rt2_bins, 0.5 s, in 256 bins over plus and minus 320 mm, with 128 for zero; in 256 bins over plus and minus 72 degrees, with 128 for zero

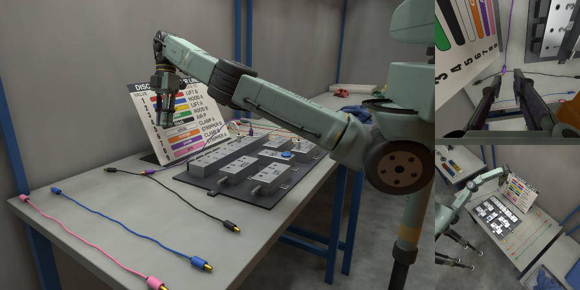R 810 -249 163, 3 28 -96, -89 45 10, 24. Base. Camera 438 567 362, 22 -93 -31, -97 -22 -2

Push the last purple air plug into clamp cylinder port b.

0 138 142 99 162 121 104 204 128 128 128
